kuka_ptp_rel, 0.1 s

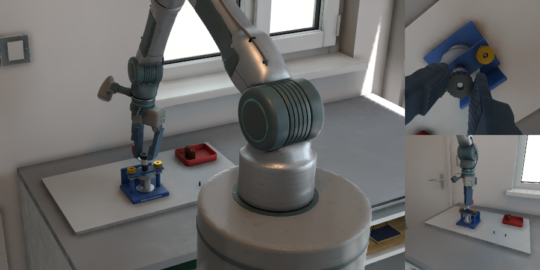R joints -3 52 97 7 26 50, 619 48 140, 7 6 -100, 79 61 9, 26. Torso joints 370. Base. Camera -914 680 977, 80 -43 -43, -47 -88 1

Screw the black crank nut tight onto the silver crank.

PTP_REL {A1 -0.17, A2 -0.06, A3 0.17, A4 -2.67, A5 -0.44, A6 14.84}
GRIP(17.0)
